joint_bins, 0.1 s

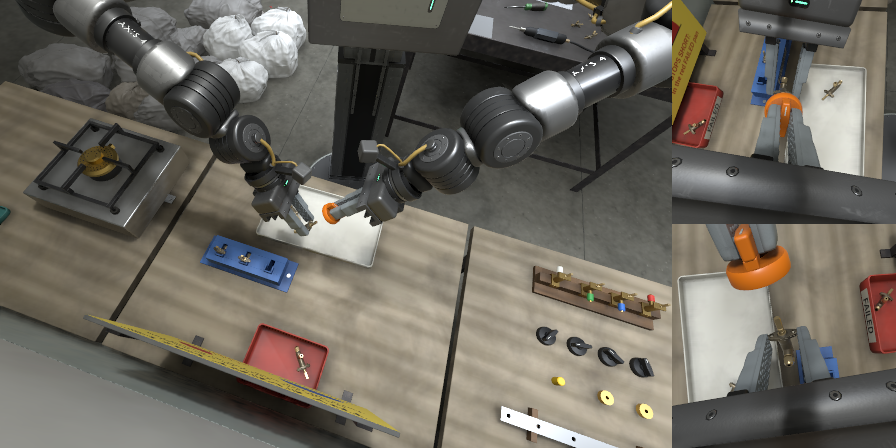R joints 102 41 -118 113 -34 -5 -104, 548 -152 985, 28 49 -82, 96 -19 21, 28. L joints 106 11 -119 94 -18 14 -107, 546 -86 1050, 3 -69 -73, -93 24 -27, 10. Torso joints 775. Base. Camera 822 -107 1562, -43 3 -90, -5 100 5

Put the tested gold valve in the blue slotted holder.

128 128 128 128 128 128 128 0 131 132 129 131 127 130 129 0 128 128 128 128
